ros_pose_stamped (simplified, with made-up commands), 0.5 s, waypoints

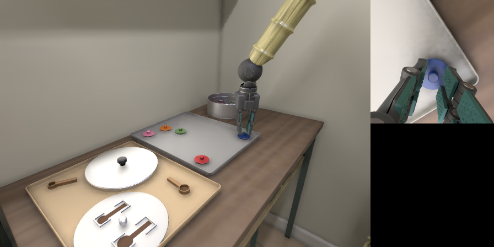R 609 -258 46, 0 0 -100, -96 -29 0, 25. Base. Camera 547 554 408, 34 -85 -40, -93 -36 -1
pose: {position: {x: 0.6092, y: -0.2584, z: 0.0457}, orientation: {x: 0.803, y: -0.597, z: 0.000, w: 0.002}}
gripper: {position: 0.0249}
base: {forward: 0.0000, left: 0.0000, turn_left: 0.000}

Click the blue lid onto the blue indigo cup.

pose: {position: {x: 0.6100, y: -0.2588, z: 0.0331}, orientation: {x: 0.803, y: -0.596, z: 0.000, w: 0.003}}
base: {forward: -0.0001, left: 0.0000, turn_left: 0.000}
